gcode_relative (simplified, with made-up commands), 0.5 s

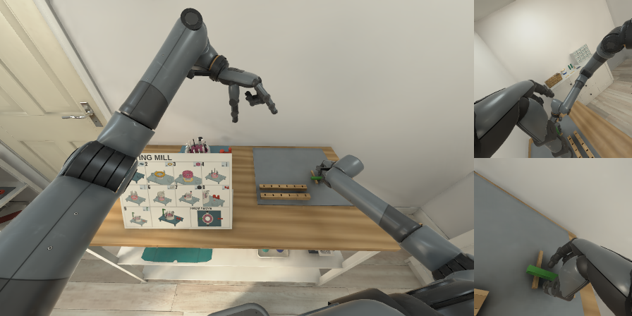R 548 -535 832, 5 -2 -100, 87 -50 6, 15, tips 17 25 124, 25 68 125, 6 44 75, -13 40 67. L 532 -152 1217, -25 -29 -92, 38 85 -37, 71, tips 17 13 122, 29 -105 124, 6 -44 75, -13 -40 67. Base. Head -12 42. Camera 132 -18 1425, 73 -15 -67, -21 -98 0

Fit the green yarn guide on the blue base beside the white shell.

T1 G91 G1 X0.0 Y0.0 Z0.0 A0.0 B0.0 C0.0 S1.8
T1 M100 (thumb) 0.1 6.1 0.0
T1 M100 (index) -1.3 -6.2 0.1
T2 G91 G1 X0.0 Y0.0 Z0.0 A0.0 B0.0 C0.0 S70.4
